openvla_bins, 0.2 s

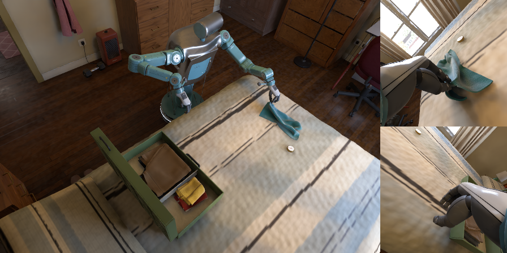R -39 -123 1634, -12 56 82, 60 69 -39, 36, tips 15 21 124, 21 72 125, 4 72 125. L 635 -195 1852, 2 69 73, -69 -52 51, 0, tips 15 -38 125, 24 -50 126, 5 -52 125. Base. Camera 1409, 7 -61 -79

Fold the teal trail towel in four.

128 128 128 128 128 128 96 128 128 128 128 128 128 128 128 128 124 133 123 128 130 130 0 128 128 128 128 128 128 128 128 128 129 125 132
